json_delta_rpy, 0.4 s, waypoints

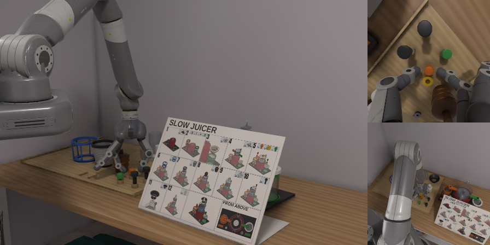R 394 336 52, -3 -12 -99, -97 25 0, 40, tips 0 -33 176, 30 122 159, 0 30 178, -30 124 158. Base. Camera 63 -1300 595, 30 93 -22, 95 -31 -2

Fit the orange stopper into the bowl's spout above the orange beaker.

{"arm": {"position": {"x": -0.8, "y": 0.6, "z": -5.1}, "rotation": {"roll": 0.6, "pitch": 0.2, "yaw": -0.3}, "grip": 0.25, "thumb": {"thumb_x": 0.0, "thumb_y": 0.5, "thumb_z": -0.1}, "index": {"index_x": 0.0, "index_y": 3.9, "index_z": -3.7}, "middle": {"middle_x": 0.0, "middle_y": -1.0, "middle_z": 0.0}, "ring": {"ring_x": 0.0, "ring_y": 0.8, "ring_z": -1.1}}, "base": {"forward": 0.1, "left": 0.0, "turn_left": 0.0}}
